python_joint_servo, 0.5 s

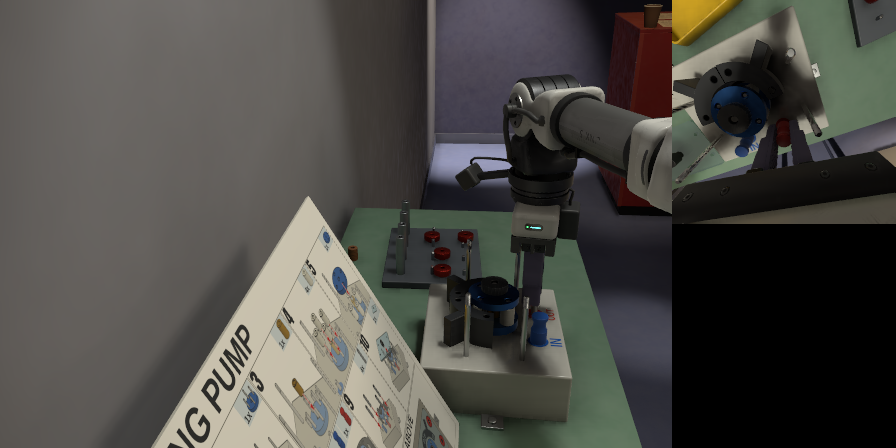R joints -67 101 83 137 77 87 -61, 561 -18 942, 0 0 -100, -16 -99 0, 17. Torso joints 622. Base. Camera 645 715 1348, 19 -90 -40, -98 -18 -5
arm.servo_j([-1.164, 1.768, 1.442, 2.392, 1.340, 1.519, -1.071])
arm.gripper.move(0.017)
torso.move(0.622)
base.move(0.000, 0.000, 0.000)

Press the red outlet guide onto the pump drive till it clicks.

arm.servo_j([-1.170, 1.764, 1.446, 2.408, 1.343, 1.511, -1.079])
arm.gripper.move(0.000)
